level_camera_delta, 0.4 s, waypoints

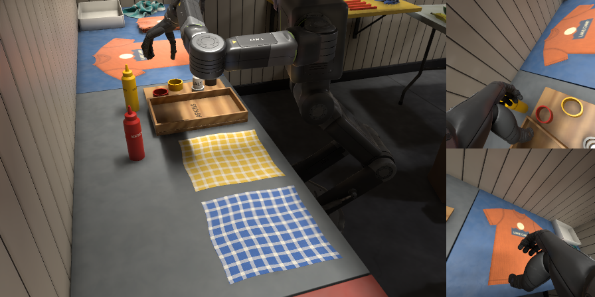R -127 447 1669, 0 100 -1, -99 0 15, 54, tips 15 12 124, 21 81 126, 4 81 125, -12 82 122, -28 84 109. L -215 496 1287, 0 100 0, 97 -1 -23, 62, tips 15 -8 124, 21 -85 125, 4 -85 126, -12 -86 122, -28 -88 109. Base. Camera 688, 0 57 82, 100 0 0

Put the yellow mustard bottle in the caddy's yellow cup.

R500500500500500500501t500500500i500499500m500500500r500500500l500499501 L390462451500500501501t500500500i500499500m500500500l500501500 B500500500
